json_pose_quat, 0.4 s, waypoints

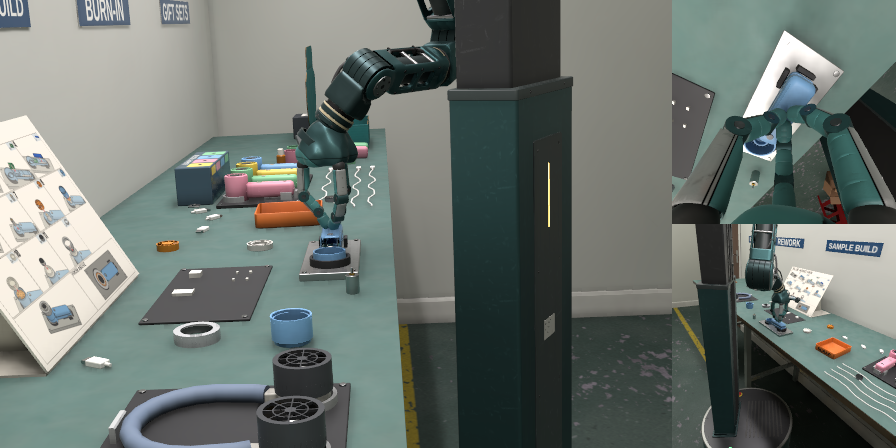R 153 116 65, 0 1 -100, -86 -51 -1, 3, tips 0 -6 153, 11 6 153, -9 5 153. Base. Camera -670 1327 379, 54 -81 -21, -84 -55 -5
{"arm": {"position": [0.153, 0.116, 0.065], "rotation": [0.004, -0.868, 0.496, 0.000], "gripper": 0.003, "thumb": [0.000, -0.006, 0.153], "index": [0.011, 0.006, 0.153], "middle": [-0.009, 0.005, 0.153]}, "base": [0.000, 0.000, 0.000]}

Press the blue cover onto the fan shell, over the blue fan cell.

{"arm": {"position": [0.153, 0.113, 0.051], "rotation": [-0.004, -0.868, 0.497, -0.006], "gripper": 0.000, "thumb": [0.000, -0.005, 0.153], "index": [0.004, 0.002, 0.153], "middle": [-0.004, 0.002, 0.153]}, "base": [0.000, 0.000, 0.001]}
